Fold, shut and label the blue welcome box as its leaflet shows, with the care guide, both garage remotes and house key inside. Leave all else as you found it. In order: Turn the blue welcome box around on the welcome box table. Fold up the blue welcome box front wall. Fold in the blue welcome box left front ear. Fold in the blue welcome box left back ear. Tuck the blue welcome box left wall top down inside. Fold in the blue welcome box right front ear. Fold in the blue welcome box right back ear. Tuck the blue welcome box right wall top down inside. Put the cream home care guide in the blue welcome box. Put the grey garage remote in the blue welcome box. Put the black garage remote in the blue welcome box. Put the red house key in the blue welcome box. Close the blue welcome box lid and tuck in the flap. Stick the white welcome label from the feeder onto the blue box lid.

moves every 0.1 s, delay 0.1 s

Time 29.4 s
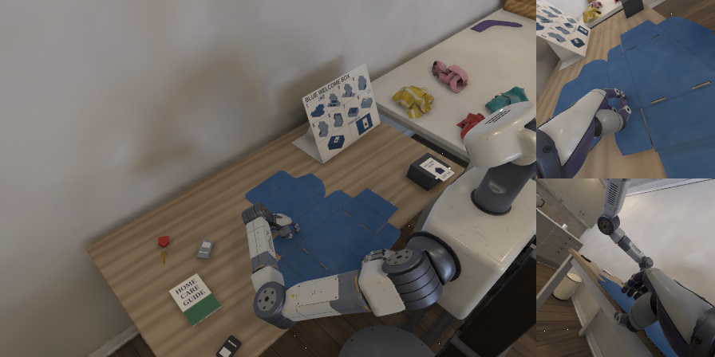C546 R584792413424564492436423493038t515520624i521573625m504574625r488574622l472576609e710748429 L514790449511598485440495420000t532422595i529390621m505460564r490462559l478463554e505733360

hold
hold
R494499506 L499503504503500498500
R487499512500501500500 L497507508505499497500
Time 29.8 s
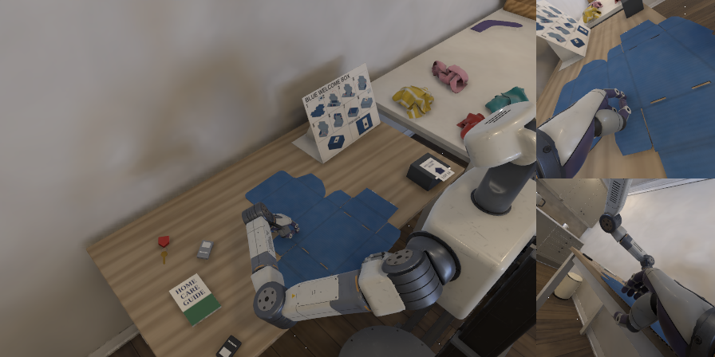C546 R583793413424564492436424493038t515520624i521574625m504574625r488574622l472576609e709748429 L514791450512598486440496420000t532422595i529390621m505460564r490462559l478463554e506734360

R483498515 L497509506
R484497514 L499509503
R488493511500501500500 L500507500
R492487507 Li497500500
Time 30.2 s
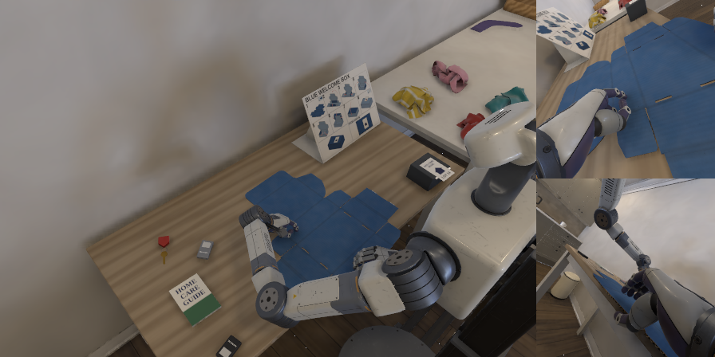C546 R577791419424564493436423494039t515520624i521574625m504574625r488574622l472576609e705751433 L513793452515598491440501420000t532422595i531390621m505460564r490462559l478463554e507735361

R495475505499500501500 L501506500499500501500
R496463506499500502500t499500501 Li497501501
R494453508500500503500
R491448510500500503500 Li497502501
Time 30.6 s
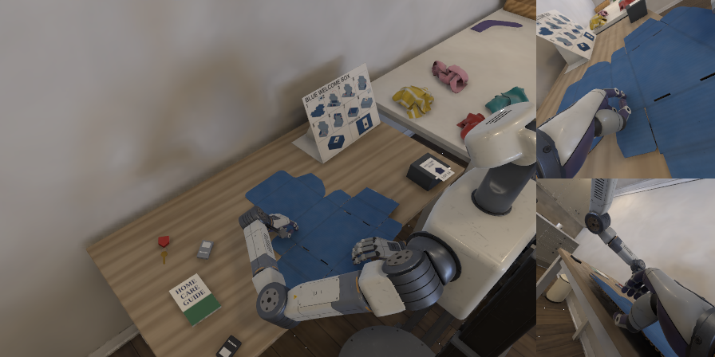C546 R575777421422563493438422495041t516518625i521574625m504574625r488574622l472576609e707749436 L513793452515598492440502420000t532422595i530389621m505460564r490462559l478463554e507735361

R487448514500500503500t499503500
R484449518500500503500 Li497502501
R480452522500500503500t499504499
R477455524499500503500 Li497503502
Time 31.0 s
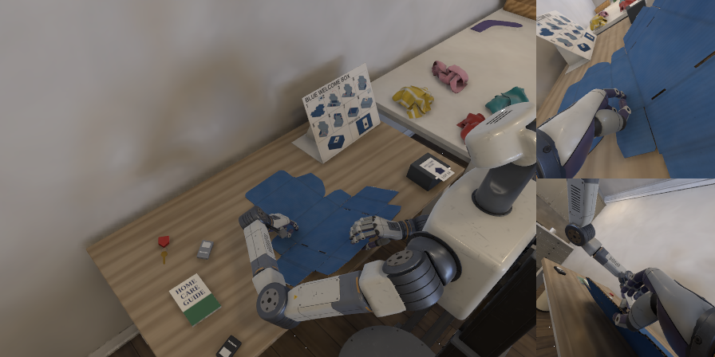C546 R569755428420559493441420494041t515518625i521574625m504574625r488574622l472576609e702750444 L513793452515598492440503420000t532422595i529389621m505460564r490462559l478463554e507735361

R474460528499500503500t498504499
R472464531500500503500
R470468534500500503500t499504500 Li498502501
R468472536500500503500 Li498501500
